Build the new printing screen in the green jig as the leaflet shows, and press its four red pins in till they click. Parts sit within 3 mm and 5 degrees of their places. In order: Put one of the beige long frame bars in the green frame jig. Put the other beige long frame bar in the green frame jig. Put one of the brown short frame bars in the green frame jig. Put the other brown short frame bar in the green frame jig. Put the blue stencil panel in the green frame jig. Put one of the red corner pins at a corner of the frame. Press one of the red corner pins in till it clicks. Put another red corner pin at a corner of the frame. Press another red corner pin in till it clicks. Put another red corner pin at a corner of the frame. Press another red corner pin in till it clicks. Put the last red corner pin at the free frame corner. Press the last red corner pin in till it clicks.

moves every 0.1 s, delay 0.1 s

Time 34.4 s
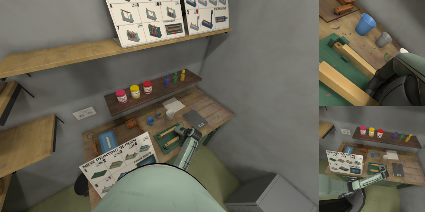C547 R545711359510599504447502585014t519539648i530572650m508573649r486552567e516665261 E498547

R498502499
R499505499499500502500
R500508500498500503500
R501510500
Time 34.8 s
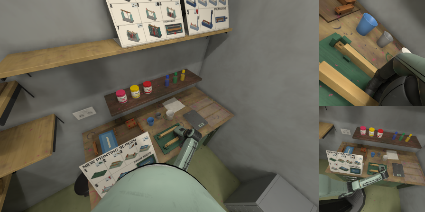C547 R545713359508600503447502585014t519539648i530572650m508573649r486552567e516666261 E498547

R502511499499500501500
R501510498
R500508499
R500506499
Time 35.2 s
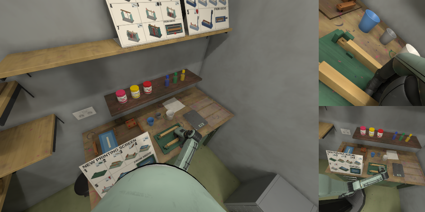C547 R545718358506600501447502585014t519539648i530572650m508573649r486552567e517665262 E498547

R501503499
hold
hold
Rt501511497i499494498m500495498
Rt501500500i500499500m500499500
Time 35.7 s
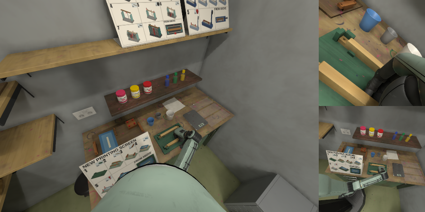C547 R545719358506600502447502585015t519539648i530573650m508573650r486552567e517665261 E498547

Rt500499500i500501500m500501500
hold
Rt500499500i500501500m500501500
hold
Rt500495500i500505500m500505500r500500501
R500500500t500492500i500510499m500509499r500498505
Rt500489500i500513499m500513499r500499506
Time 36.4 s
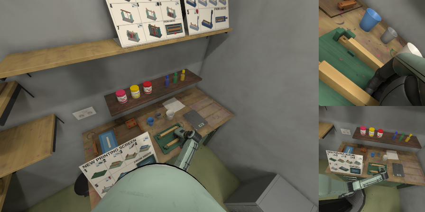C547 R545719358507600501447502585021t519536648i531576650m508576650r486552567e517665261 E498547

Ri500508500m500508500r500499506
Rt500496500r500499507
hold
R500496500r500498505
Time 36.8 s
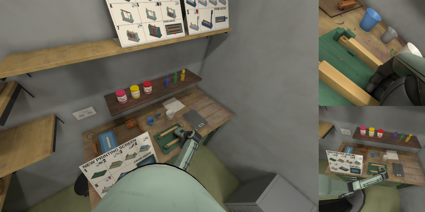C547 R545719358507600501447502585042t519526648i531587650m508587649r486550574e517665261 E498547

R500490500
R498485501501498500500
R495484501503494501500
R488486502504490502500
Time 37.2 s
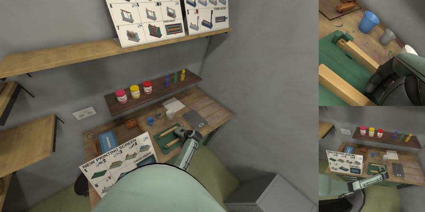C547 R545715358507600502446502584042t519526648i531587650m508587650r487548579e517665261 E498547

R479489505505486503500
R472492507506484503500
R468495508506484503500
R465497508506484502500
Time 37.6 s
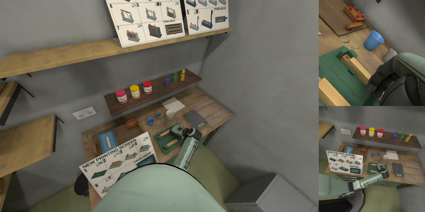C547 R538710360503599510433495574042t519526648i531587650m508587650r487548579e517665263 E498547

R464497509506483502500
R463498509506483502500
R462499509506483502500
R462499510506483501500
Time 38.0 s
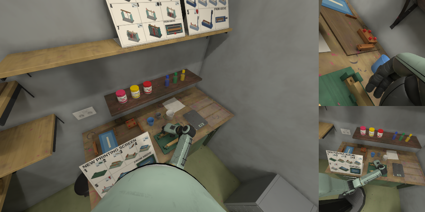C547 R520708365496598520415486551042t519526648i531587650m508587650r487548580e515665265 E498547

R462499511506483501500
R462499511506483501500
R462499511505483501500
R463499512506484500500
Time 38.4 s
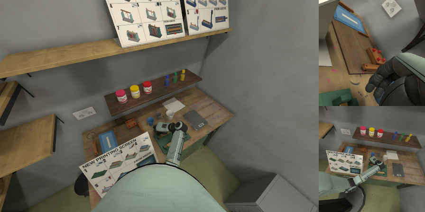C547 R503708369489596526405482526042t519526648i531587650m508587650r487548580e514664269 E498547

R463500513506484500500
R463500514506483500500
R463500514507483499500
R464500515507484499500
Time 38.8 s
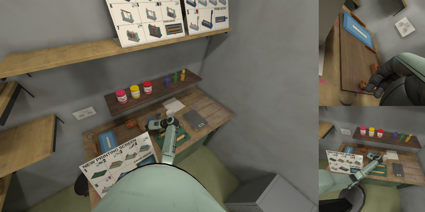C547 R488708374483594530402481503042t519526648i531587650m508587650r487548580e512661278 E498547

R465500516507484499500
R467501517507484499500
R468502518508484499500
R471503519509485498500
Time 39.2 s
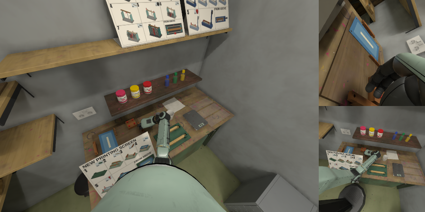C547 R470708382476590535405485473042t519526648i531587650m508587650r487548580e508657289 E498547

R474505518509485498500
R481507515508487498500
R489508511507490498500
R496506506505494499500
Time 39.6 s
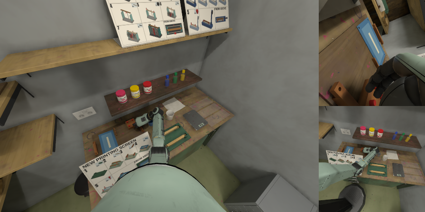C547 R458710389469586540413493451042t519526648i531587650m508587650r487548580e503650300 E498547

hold
hold
R500499500500500500500
R500500500
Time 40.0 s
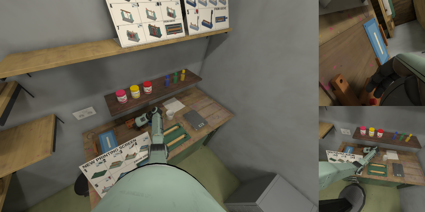C547 R456712391468585543416495446042t519526648i531587650m508587650r487548580e503649302 E498547

R499506500
R499516500500500499500
R500520501
R500518500
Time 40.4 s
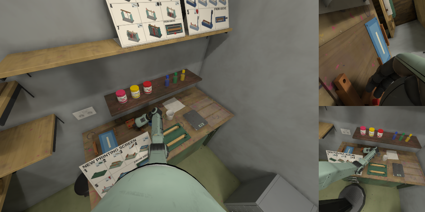C547 R456715391468585542416496445042t519526648i531587650m508587650r487548580e502648303 E498547

R500513500
hold
hold
hold
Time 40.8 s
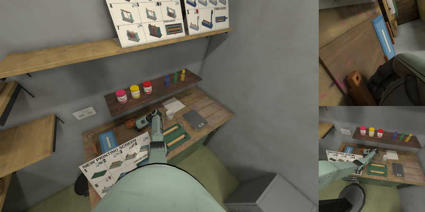C547 R456721391468585542416496445042t519526648i531587650m508587650r487548580e502647305 E498547

hold
Rt500503500i500496500m500497500
Rt500506500i500492500m500493500
Rt500509500i500489500m500490500
Rt500511500i500489500m500489500
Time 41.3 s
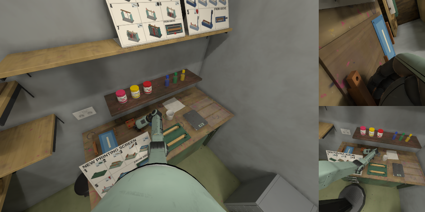C547 R456721391468585543416496445039t519527648i531585650m508586650r487548580e502647305 E498547

Rt500510500i500494500m500490500
Rt500505500i500494500m500495500
Rt500498500i500498500m500499500
Rt501511496i499492497m500494497r500500498
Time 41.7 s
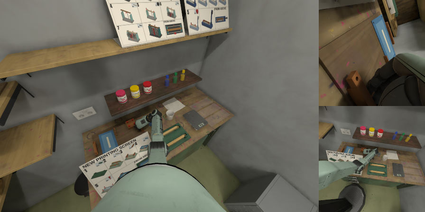C547 R456721391468585543416496445017t519537649i531574651m508574650r487548580e502647305 E498547

Rt503525491i498487495m499489494r500500496
Rt504531488i498485494m499486493
R500497500t504530488i497485494r500500496
R500493500t504531488i497484494m499486494r500500497
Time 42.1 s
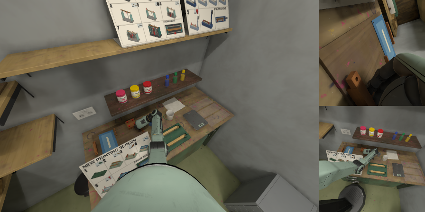C547 R456721391468585543416496445014t519538648i531572650m508572649r487548577e502647305 E498547

R504489497499500500500r500500497
R511487491t503529488r500501497
R520487484498500499500t503528489i498485494m499487494r500501497
R529488478498500499500t503526490i498486495m499488495r500501497
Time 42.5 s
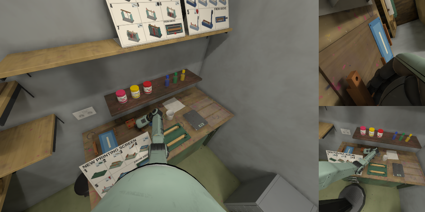C547 R459716389469585542416496446014t519539648i530572650m508572649r487548572e504649302 E498547

R536489474498500500500
R540491471t503524491i498487495m500489495r500501498
R542492471499500499500r500501498
R542492471t503523492i498488496
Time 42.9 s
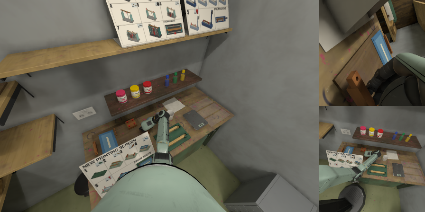C547 R474711379469586540416495446014t519539648i531572650m508572649r487550569e509656291 E498547

R542492471500500500500r500502499
R542494471
R543496471501500500500t502522492m499490495
R543498470501500501500
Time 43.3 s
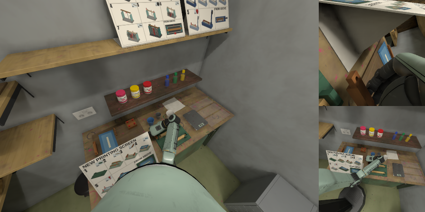C547 R492708366470586541416496446014t520539648i531572650m509572649r486552568e514660280 E498547

R538502473501500501500
R529507479t502523492m499489495
R517507487500500500500
R507504494t503524491i498487495
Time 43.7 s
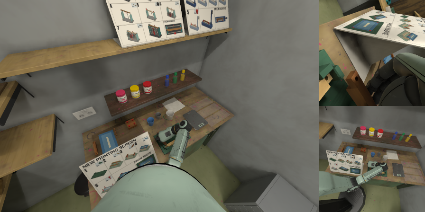C547 R509708356468585543416496446014t520539648i531572650m508573649r486552568e517663272 E498547

hold
hold
R500505502t503525491m499488495
R500511502500499500500i498486495
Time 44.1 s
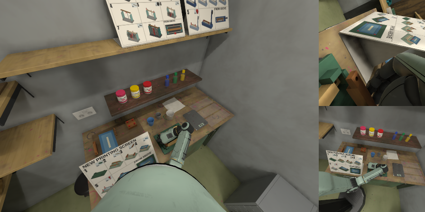C547 R511709354468585543416496446014t520539648i531572650m508573649r486552568e518663271 E498547

R500511501501499501500
R499509500502500502500
R499506498
R500504498499500499500
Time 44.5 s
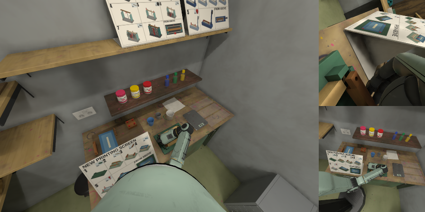C547 R510713354467584544416495445014t520539648i532572650m508573649r486552568e518663271 E498547

R500504499496500497500
R499504501495500497500
R499503501
R499502501500500500500
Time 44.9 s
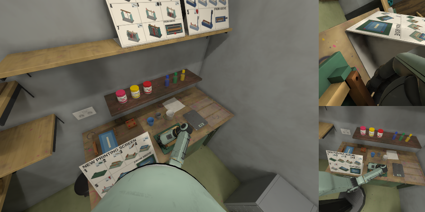C547 R510715354469586540416495446014t520539648i532572650m508573649r486552568e518663273 E498547

R499503501
R500504500t502524491i497487495m499489495
R501506500
R501507500
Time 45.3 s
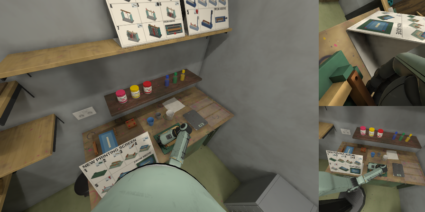C547 R510717355469586540416495446014t520539648i532572650m508572649r486552568e518662273 E498547

hold
R500501500
Rt503525491i498486495m499488495
hold
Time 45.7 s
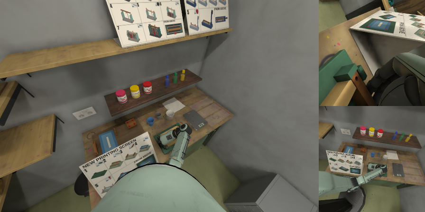C547 R510719354469586540416495446014t519539648i531572650m508573649r486552568e518662273 E498547

R500501500500500500500t502519493i498489496m499491496
Rt501507498i499496499m500497499
Rt500499500i500501500m501500500
Rm500501500
Ri500501500m500501500
Rt500499500i500501500m500501500
Rt500498500i500504500m500503500
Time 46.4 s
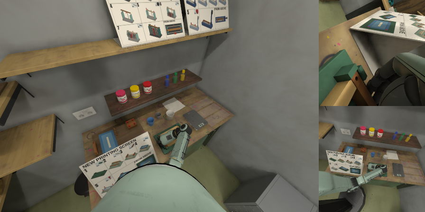C547 R510719354469586540416495446018t519537648i531573650m508575649r486552568e518662273 E498547

Rt500493500i500509500m500508500r500498503
Rt500491500i500513500m500509500r500499506
Rt500494500i500513500r500499506
Ri500509500r500499507
Ri500505500r500499505
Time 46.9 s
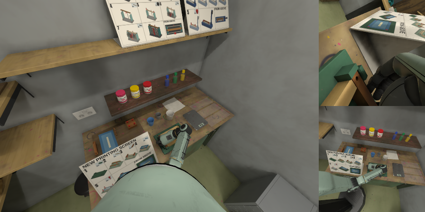C547 R510719354469586540416495446034t519530648i530583649m508582649r487550572e518662273 E498547

R500498500t500500501i500498501r500498505
R500492500i500495501
R498486501i500495500
R489482508499502498500
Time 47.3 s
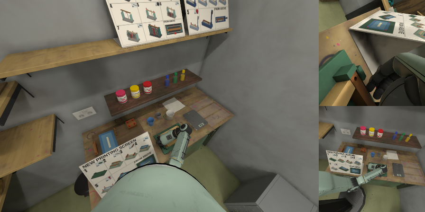C547 R510718354469586540416495446038t519528648i530588650m508584649r487549578e518663273 E498547

R479480515497503495500
R466478519496504493500
R455477520496504492500
R450477515497503492500
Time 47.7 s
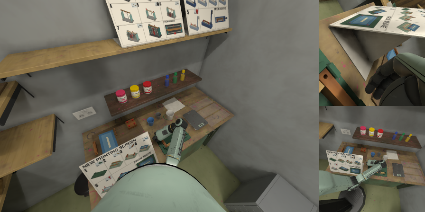C547 R502709360477589538414499449036t519529649i530584650m508584649r487548579e515662275 E498547

R448476510498502492500
R448477503498501493500
R448479499498501494500
R448481496498501494500
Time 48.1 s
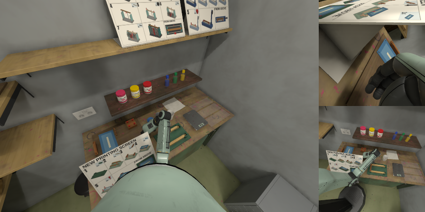C547 R482700364489593535412508452036t519529649i530584650m508584649r487548579e507661279 E498547

R447482493499500494500
R447483489499500495500
R447485487499499495500
R447488486499499496500
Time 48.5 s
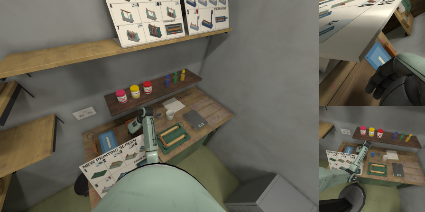C547 R457691360501594533413517453036t519529649i530584650m508584649r487548579e498660281 E498547

R447490485498499497500
R448493484498499497500
R448495483498499497500
R447498483497498498500
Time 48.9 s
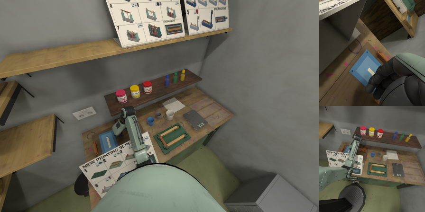C547 R434686353507595531415522452036t519529649i530584650m508584649r487548579e487658283 E498547

R447501483497498499500
R448505484497498499500
R448508485497498499500
R448511487496499500500
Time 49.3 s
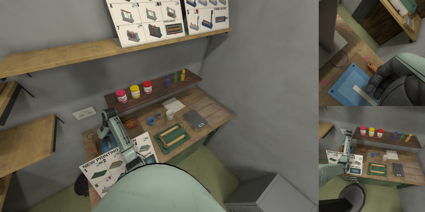C547 R411687345511596527418524449036t519529649i530584650m508584649r487548579e475654285 E498547

R450515488495499501500
R452519490495499502500
R455523492495499503500
R462524495495499503500
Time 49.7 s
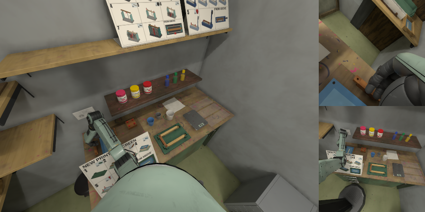C547 R391692339512597522419522446036t519529649i530584650m508584649r487548579e463647287 E498547

R471524498495500504500
R475524499495500504500
R482525501495501504500
R489525501496502505500
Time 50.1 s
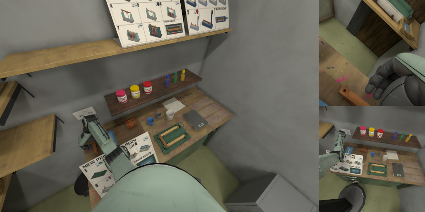C547 R375703336509599514418515444036t519529649i530584650m508584649r487548579e453639292 E498547

R496519501
hold
hold
hold
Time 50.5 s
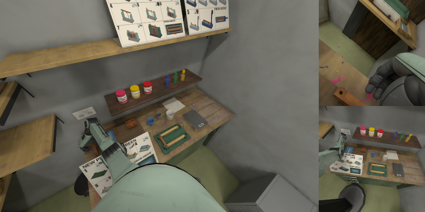C547 R370712336506599509417510445036t519529649i530584650m508584649r487548579e451635294 E498547

hold
hold
R501507501499500500500
R501514501
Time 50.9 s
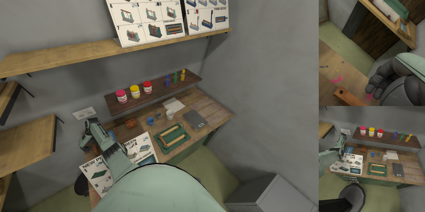C547 R370712336505599509417509445036t519529649i530584650m508584649r487548579e451636294 E498547

R501516501
R500514501500500501500
R500512500
R500509500
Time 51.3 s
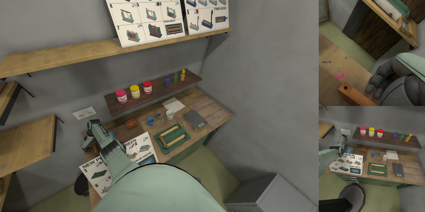C547 R370718336505600508417508445036t519529649i530584650m508584649r487548579e450632297 E498547

R500505500
hold
hold
hold
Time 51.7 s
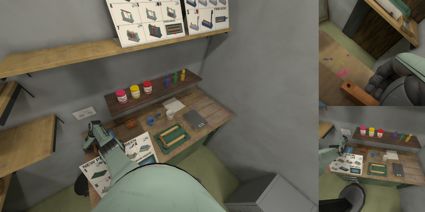C547 R370721336504600508417508445036t519529649i530584650m508584649r487548579e449631298 E498547

Rt500504500i500497500m500497500
Rt500507500i500494500m500494500
Rt500510500i500491500m500491500
Rt500505500i500490500m500489500
Rt500504500i500496500m500495500
